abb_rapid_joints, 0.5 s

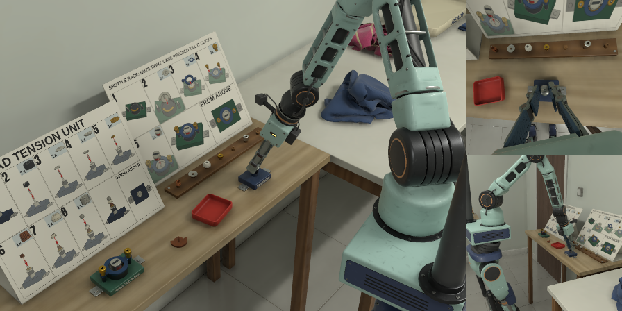R joints 47 42 21 122 112 3 27, 494 -175 61, 41 6 -91, 13 -99 -1, 24. Torso joints 429. Base. Camera -171 921 1035, 45 -67 -60, -83 -56 0
MoveAbsJ [47.1,42.1,20.7,122.2,111.9,3.0,27.4], vmax, fine, tool0;
g_MoveTo 23.5;
Set_torso [429.3];
Set_base [0.0,0.0,0.0];

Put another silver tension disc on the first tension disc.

MoveAbsJ [46.6,42.3,20.3,122.0,112.0,2.7,27.4], vmax, fine, tool0;
g_MoveTo 38.5;
Set_base [-0.1,0.1,0.0];
